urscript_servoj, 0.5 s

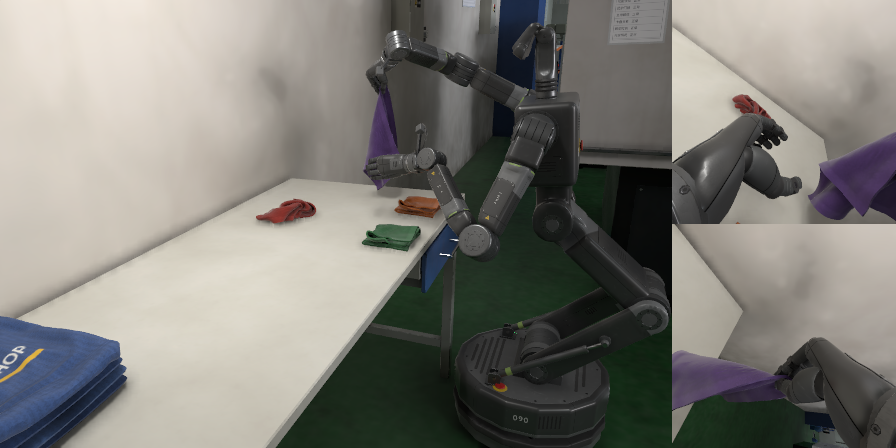R joints 123 -5 -87 53 55 -114 41, 583 -55 1193, -3 -58 -81, 97 -21 11, 0, tips 16 43 124, 22 53 127, 3 47 125, -13 47 122, -28 49 109. L joints 23 26 -19 131 12 -61 101, 521 117 971, 54 -78 -31, -82 -57 0, 60, tips 15 -9 125, 21 -84 126, 4 -84 125, -13 -85 121, -28 -86 109. Torso joints 229. Base. Camera -92 1843 1405, 39 -86 -33, -91 -41 -3
servoj([2.1544, -0.0795, -1.5194, 0.9173, 0.9521, -1.9828, 0.7205]) # right
rq_move(255) # right
set_thumb([0.016, 0.043, 0.124]) # right
set_index([0.022, 0.053, 0.127]) # right
set_middle([0.003, 0.047, 0.125]) # right
set_ring([-0.013, 0.047, 0.122]) # right
set_little([-0.028, 0.049, 0.109]) # right
servoj([0.4025, 0.4573, -0.3272, 2.2860, 0.2153, -1.0709, 1.7601]) # left
rq_move(96) # left
set_thumb([0.015, -0.009, 0.125]) # left
set_index([0.021, -0.084, 0.126]) # left
set_middle([0.004, -0.084, 0.125]) # left
set_ring([-0.013, -0.085, 0.121]) # left
set_little([-0.028, -0.086, 0.109]) # left
set_torso([0.229])
set_base([0.000, 0.000, 0.0000])

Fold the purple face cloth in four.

servoj([2.1546, -0.0802, -1.5196, 0.9161, 0.9521, -1.9832, 0.7199]) # right
rq_move(254) # right
set_thumb([0.021, 0.081, 0.100]) # right
set_index([0.018, 0.025, 0.112]) # right
set_middle([0.006, 0.035, 0.118]) # right
set_little([-0.028, 0.050, 0.109]) # right
set_thumb([0.015, -0.009, 0.124]) # left
set_middle([0.004, -0.085, 0.125]) # left
set_base([0.000, 0.000, 0.0001])
